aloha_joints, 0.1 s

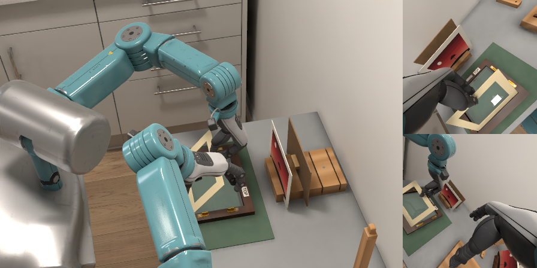R joints 145 34 -75 118 -83 97 -104, 446 -86 266, 0 0 -100, 98 19 0, 96, tips 15 -11 123, 21 104 125, 4 105 125. L joints 122 35 -87 97 100 -96 56, 516 136 103, -54 6 -84, -83 13 54, 0, tips 16 -40 124, 22 -52 126, 4 -51 124. Torso joints 120. Base. Camera 306 -767 1176, 13 67 -73, 97 -24 -4
[2.125, 0.604, -1.516, 1.700, 1.739, -1.668, 0.969, 0.00, 0.016, -0.040, 0.124, 0.022, -0.052, 0.126, 0.004, -0.051, 0.124, 2.524, 0.596, -1.301, 2.060, -1.441, 1.692, -1.815, 1.00, 0.015, -0.011, 0.123, 0.021, 0.104, 0.125, 0.004, 0.105, 0.125, 0.120, 0.000, 0.000, 0.000]

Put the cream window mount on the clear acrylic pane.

[2.125, 0.608, -1.516, 1.712, 1.731, -1.663, 0.976, 0.00, 0.016, -0.039, 0.124, 0.022, -0.054, 0.126, 0.004, -0.053, 0.124, 2.523, 0.596, -1.302, 2.063, -1.442, 1.691, -1.812, 0.82, 0.015, 0.001, 0.124, 0.021, 0.092, 0.125, 0.004, 0.092, 0.125, 0.120, 0.000, 0.000, 0.000]
